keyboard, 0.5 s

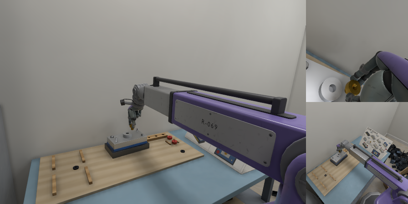R -99 328 866, 1 100 1, -36 0 93, 22, tips 16 26 122, 24 64 123, 6 64 123, -8 29 64, -17 31 56. Base. Camera 473, 1 23 97, 100 -4 0

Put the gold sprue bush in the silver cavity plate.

> a18 f6 s15 x15
